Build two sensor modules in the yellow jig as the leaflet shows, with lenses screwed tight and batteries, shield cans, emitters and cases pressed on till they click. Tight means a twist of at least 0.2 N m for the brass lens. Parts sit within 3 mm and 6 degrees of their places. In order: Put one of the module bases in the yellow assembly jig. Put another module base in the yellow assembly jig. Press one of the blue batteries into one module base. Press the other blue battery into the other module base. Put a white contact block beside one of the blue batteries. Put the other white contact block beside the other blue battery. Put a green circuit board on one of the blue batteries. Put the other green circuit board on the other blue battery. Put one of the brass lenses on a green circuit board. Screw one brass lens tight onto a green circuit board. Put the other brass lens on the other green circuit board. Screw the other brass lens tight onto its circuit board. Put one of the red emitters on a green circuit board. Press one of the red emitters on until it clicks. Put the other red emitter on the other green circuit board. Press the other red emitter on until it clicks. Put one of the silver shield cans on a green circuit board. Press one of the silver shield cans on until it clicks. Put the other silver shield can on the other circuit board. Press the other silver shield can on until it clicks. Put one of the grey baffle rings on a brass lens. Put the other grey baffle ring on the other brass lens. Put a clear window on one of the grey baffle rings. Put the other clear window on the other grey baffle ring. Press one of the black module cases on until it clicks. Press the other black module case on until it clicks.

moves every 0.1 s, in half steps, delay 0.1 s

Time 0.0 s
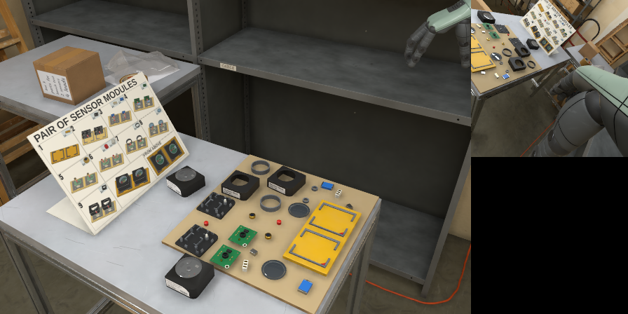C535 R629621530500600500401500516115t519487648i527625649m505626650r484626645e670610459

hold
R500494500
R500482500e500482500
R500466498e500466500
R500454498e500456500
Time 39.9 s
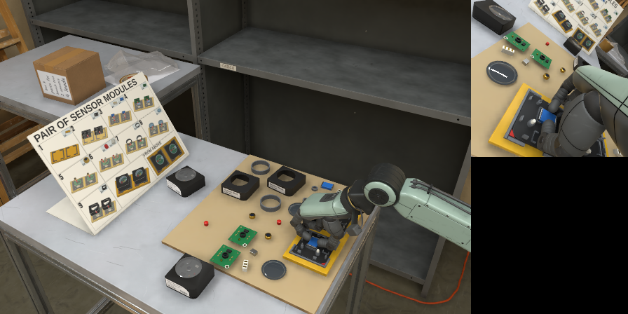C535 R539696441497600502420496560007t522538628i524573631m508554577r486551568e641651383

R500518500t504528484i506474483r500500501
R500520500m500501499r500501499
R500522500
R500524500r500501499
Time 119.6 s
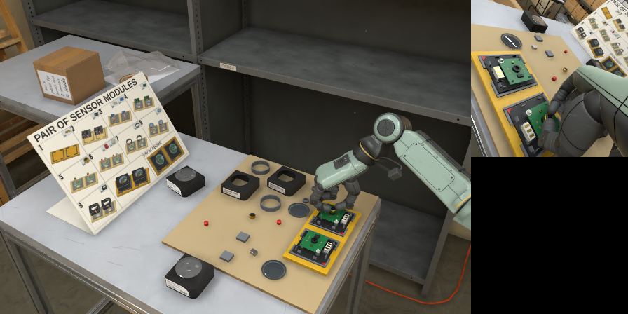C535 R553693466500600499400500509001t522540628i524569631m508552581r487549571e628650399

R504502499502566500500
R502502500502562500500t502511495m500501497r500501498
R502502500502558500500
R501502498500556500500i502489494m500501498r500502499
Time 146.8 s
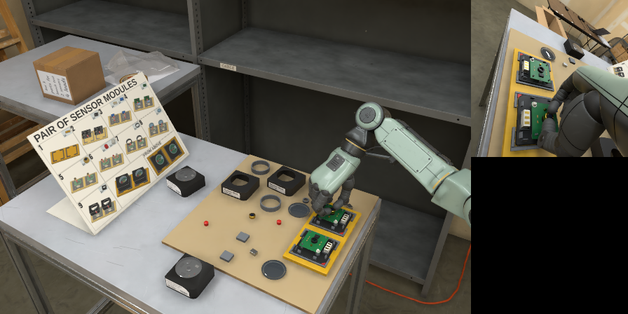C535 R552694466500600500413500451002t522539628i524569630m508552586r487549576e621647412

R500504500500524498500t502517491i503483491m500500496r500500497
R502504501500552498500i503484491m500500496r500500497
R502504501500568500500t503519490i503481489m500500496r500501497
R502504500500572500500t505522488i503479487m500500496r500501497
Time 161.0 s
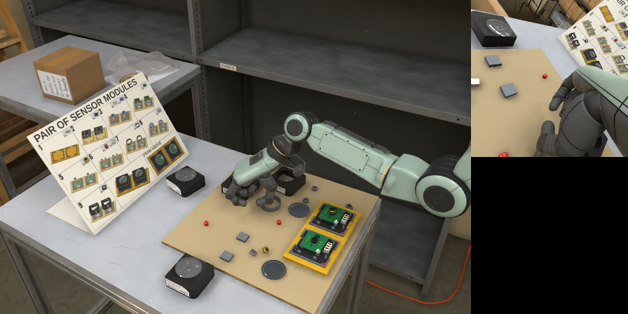C535 R502693473500600500400500503010t522536629i524577630m508552589r486548580e597637420

R503500489506492501500
R505500480511484502500
R507500471515478503500
R508500467519474504500
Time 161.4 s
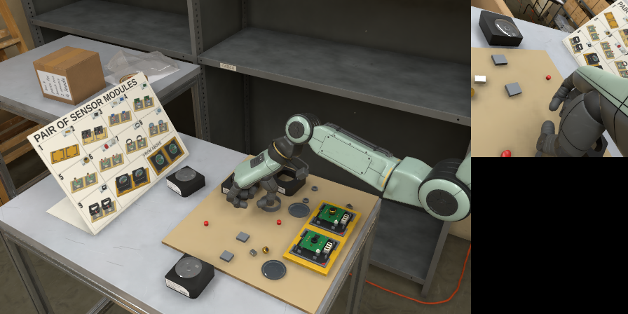C535 R502693470499600507400499494010t522536629i524577630m508552590r486548580e600640417

R510500467520472505500
R510500467518472508500
R510500467518472508500
R510500467516472508500
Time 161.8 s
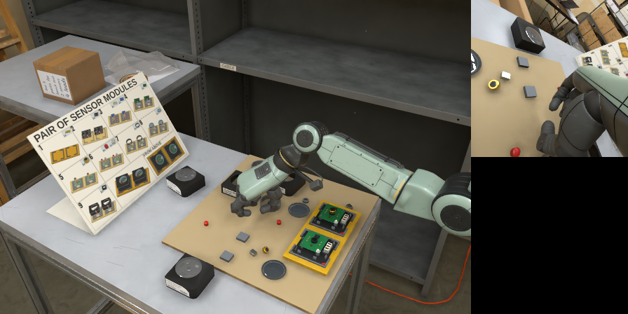C535 R504693464492598519403497476010t522536629i524577630m508552590r486548580e604643412

R510500467516472508500
R510500467517474510500
R510500467515474513500
R510502467515472513500
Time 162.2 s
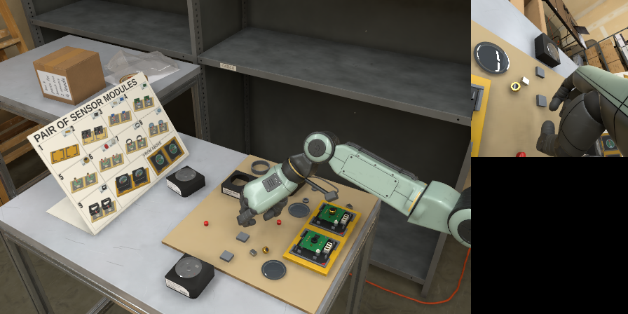C535 R506692457480593530411496455010t522536629i524577630m508552590r486548580e610646406

R511502469515472513500
R511500469513472513500
R511500469512472516500
R511500469512472516500
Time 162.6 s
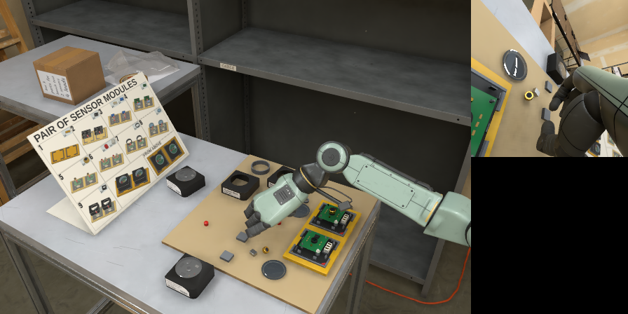C535 R507692449464587535423494436010t522536629i524577630m508552590r486548580e617649401

R513502468510472516500
R511504469510474516500
R509506471508476515500
R507512478505482511500
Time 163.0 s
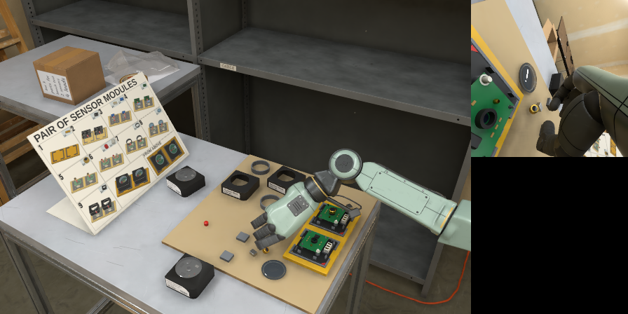C535 R509692442447578533439492421010t522536629i524577630m508552590r486548580e623650397

R505516488504488507500
R503510495
hold
R500500500
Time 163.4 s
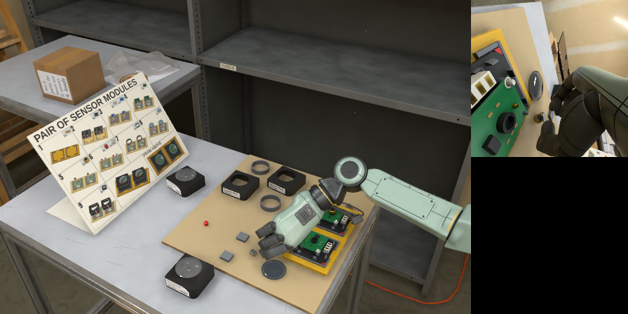C535 R510694439439573530448491415010t522536629i524577630m508552590r486548580e624650396

hold
R498502500
R492506502500498500500
R488512503
R492516502
R498516500
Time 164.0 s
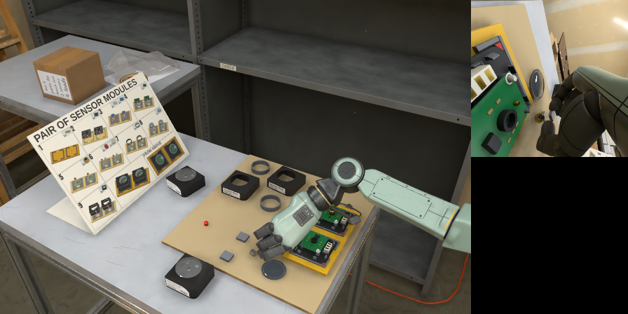C535 R508696439439573529448491415010t522536629i524577630m508552590r486548580e623650397

R500514500
R500512500
R500508500
hold
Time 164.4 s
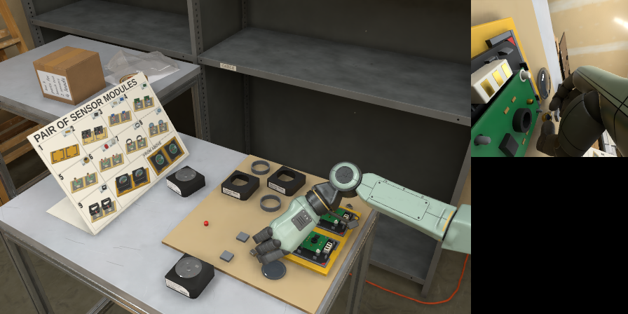C535 R508699439439573529448491415010t522536629i524577630m508552590r486548580e623650397

hold
hold
Rt500503500i500497500
Rt500505500i500495500
hold
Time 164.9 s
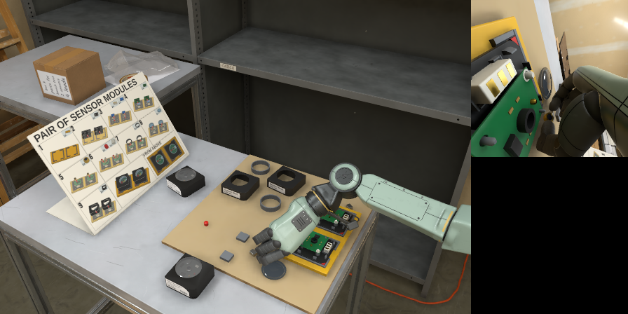C535 R508699439439573529448491415008t522537629i524576630m508552589r486548580e623650397

Ri500495500
Ri500495500
Ri501495500
Rt500499499i500499499
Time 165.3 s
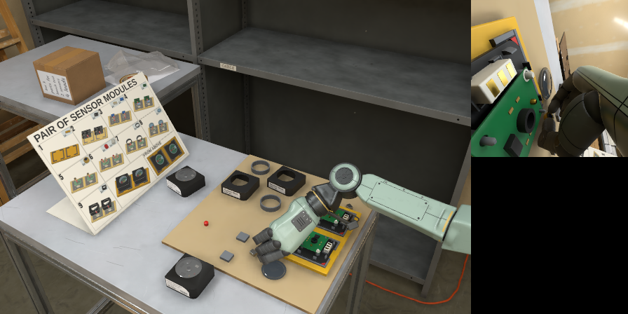C535 R508699439439573529448491415002t522540629i524571631m508552589r486548580e623650397

Rt501502498i501498498m500500498r500500498
Rm500500497r500500497
Rt501504499i501496499m500500496r500500497
Rm500500497r500501497
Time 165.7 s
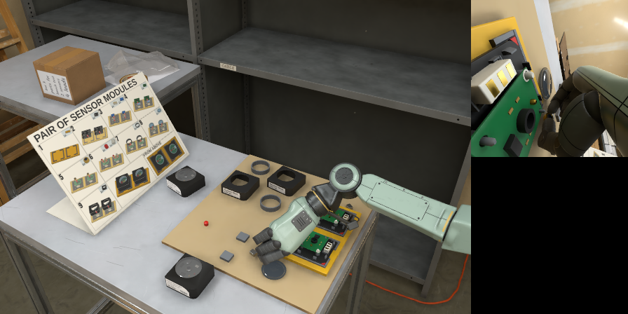C535 R508699439439573529448491415002t522540628i525570630m508552587r486548577e623650397

Rm500500498
Ri500497499m500500498
hold
R500496500
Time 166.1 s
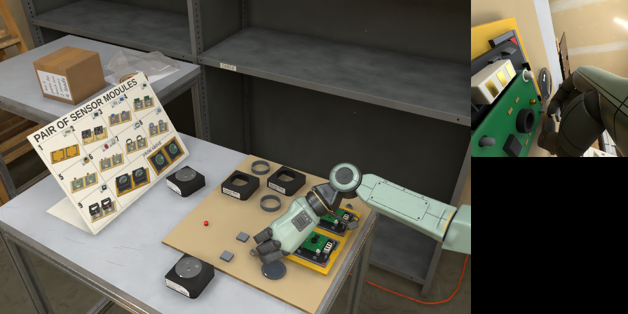C535 R508699439439573529448491415002t522540629i525569631m508552584r486549575e623650397

R500488500
R502474501500498498500
R507458502497498495500
R515452503493496489500
